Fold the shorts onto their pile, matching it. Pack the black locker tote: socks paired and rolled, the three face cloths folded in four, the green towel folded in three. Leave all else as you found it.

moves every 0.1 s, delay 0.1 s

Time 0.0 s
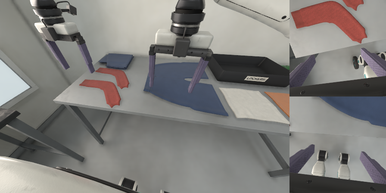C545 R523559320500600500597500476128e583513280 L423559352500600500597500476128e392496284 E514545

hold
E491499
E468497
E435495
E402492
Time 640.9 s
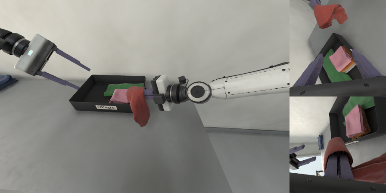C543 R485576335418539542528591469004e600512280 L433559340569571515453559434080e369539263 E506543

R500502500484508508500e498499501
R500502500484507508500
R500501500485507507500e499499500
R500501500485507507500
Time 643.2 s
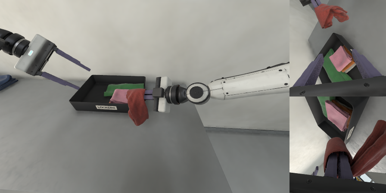C543 R485578335419541542488559420004e600512280 L433560340569571515453559434080e369539263 E506543

R500500500490504505500
R500500500489505506500e499499500
R500499500488506507500
R500500500487507507500
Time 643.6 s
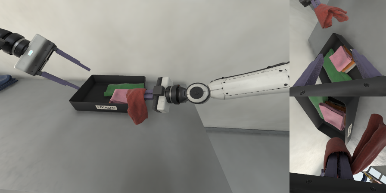C543 R485577335418540542476542412004e600512280 L433559340569571515453559434080e369539263 E506543

R500500500486507507500
R500500500486507508500e501501500
R500500500486507508500
R500500500486508508500e500500500
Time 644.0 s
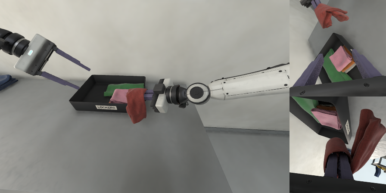C543 R486578335418540542464522409004e600513280 L433559340569571515453559434080e369539263 E506543

R500500500485508509500
R500499500485507509500e502503500
R500500501485507508500
R500500500485507508500
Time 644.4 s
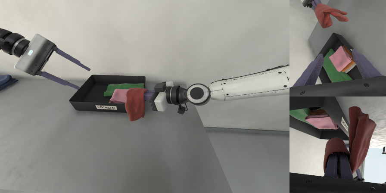C543 R486578335418539542451493413004e601514281 L433559340569571515453559434080e369539263 E506543

R500500499486507508500
R500500500486507508500
R500500500487506508500
R500500500488506507500
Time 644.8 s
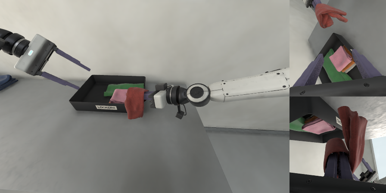C543 R485578335418538542445468422004e603517281 L433560340569571515453559434080e369539263 E506543

R500499500489506507500
R500498500491505507500
R500498500492504507500
R500498500492504508500
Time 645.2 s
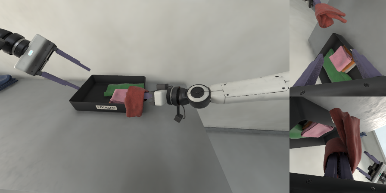C543 R485577335417536543444452433004e604520280 L433559340569571515453559434080e369539263 E506543

R500498501492504508500
R501497501492504508500
R500497500492504508500
R500497500492504509500
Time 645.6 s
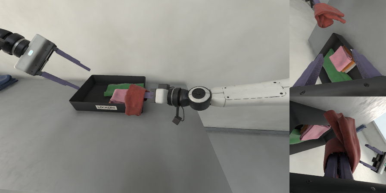C543 R486576335416532544447437443004e607526280 L433559340569571515453559434080e369539263 E506543

R500497500493503509500
R500496500493503509500
R500496500492503510500
R500496500492503510500
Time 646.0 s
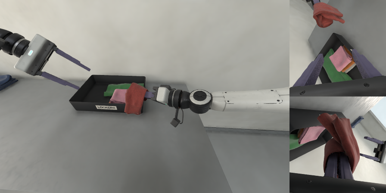C543 R485574335414525545454424454004e610535278 L433559340569571515453559434080e369539263 E506543

R501496501493503510500
R500496500493502509500
R500496500493502509500
R500496500493502509500
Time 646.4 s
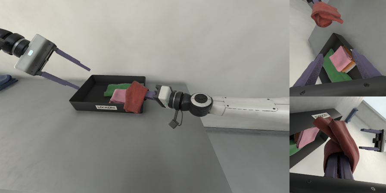C543 R486573335413519546462415463004e612542277 L433559340569571515453559434080e369539263 E506543

R500496500493502509500
R500496500493502509500
R500497500494501509500
R500497500495501509500
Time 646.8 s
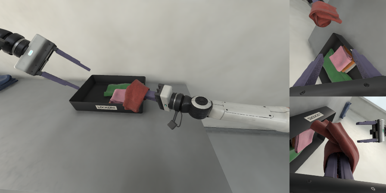C543 R486571335412511547475407475004e613553274 L433559340569571515453559434080e369539263 E506543

R500496501495501508500
R500496500495501507500
R499497500495500507500
R500498500496500506500
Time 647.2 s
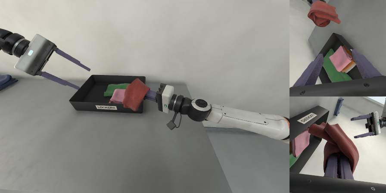C543 R486569335412505547485403482004e613561272 L433559340569571515453559434080e369539263 E506543

R500498500497501505500
R500497500497501505500
R500497500497500504500
R500499500498500503500
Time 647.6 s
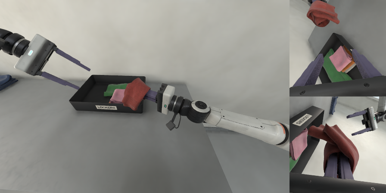C543 R486569335412501548491401487004e612565270 L433559340569571515453559434080e369539263 E506543

R500499500499500503500
hold
hold
hold
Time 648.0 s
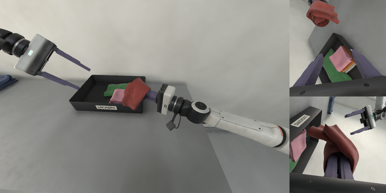C543 R486568335412500548494401488004e612567269 L433559340569571515453559434080e369539263 E506543

hold
hold
hold
hold
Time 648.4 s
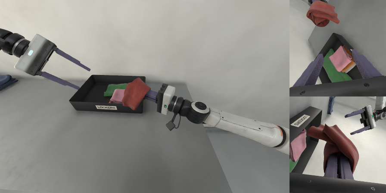C543 R486568335412500548494401488004e612567269 L433559340569571515453559434080e369539263 E506543

L501499500
L503498500499500501503
L505496501498499502500
L507494502498499503504
L508493502498499504500
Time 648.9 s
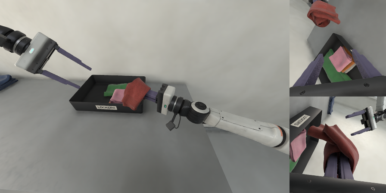C543 R486568335412500548494401488004e612567269 L435558341567573514453556432080e370538264 E506543

L510493502497498504506
L512492502497498504500
L513491502497498505503
L514490502496498506500
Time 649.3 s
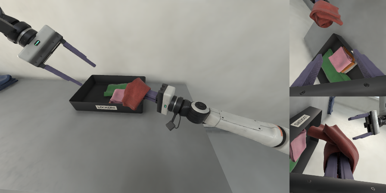C543 R486568335412500548494401488004e612567269 L440555342562578512451550429089e373537270 E506543

L514491502496498506500
L515492502496498506500
L515492502496498506504e514487516
L515492502497498506500
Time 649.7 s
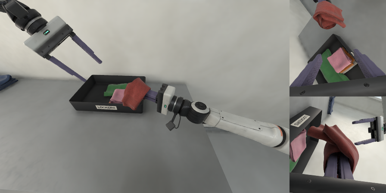C543 R486568335412500548494401488004e612567269 L447551343553584508449540424093e380531280 E506543

L514494501497498506500
L514496500497497506500
L513497500497498506504
L513499500497498506500
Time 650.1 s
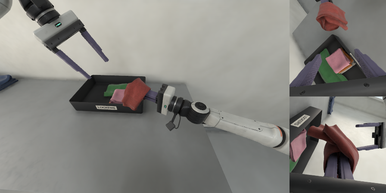C543 R486569335412500548494401488004e612568269 L453548343544589506448531420097e387527286 E506543

L513500499497498505500
L514500499497498505500
L514500499497498506503
L515500499496498507500
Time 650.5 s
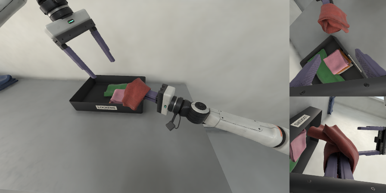C543 R486569335412500548494401488004e612567269 L458548343537593503449523418100e391524290 E506543

L516500498496498507500
L516500498497498507500
L515501498497498507503e520488508
L515501499497498506500e519485506
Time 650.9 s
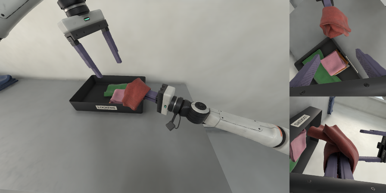C543 R486568335412500548494401488004e612567269 L466548342526597498449512415103e403519296 E506543

L515500499497497506500e519483504
L514499498498498506500e518485503
L512500499498498505500e516489503
L509500499498499504500
